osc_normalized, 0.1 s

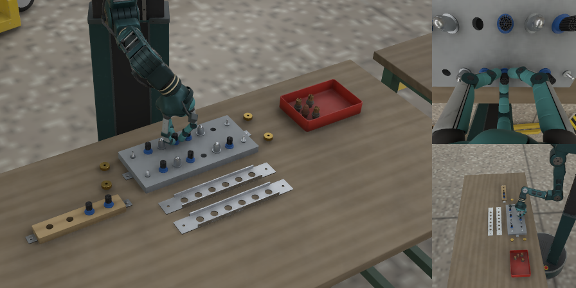R 277 121 41, 0 1 -100, -5 -100 -1, 15, tips 0 -15 153, 14 8 152, -14 8 153. Base. Camera 1784 60 1229, -77 9 -63, 8 100 4

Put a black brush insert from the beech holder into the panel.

[0.000, 0.000, 0.000, 0.000, 0.000, 0.000, 0.71, 0.000, -0.017, 0.002, 0.012, 0.008, 0.002, -0.008, 0.004, 0.002, 0.000, 0.000, 0.000]
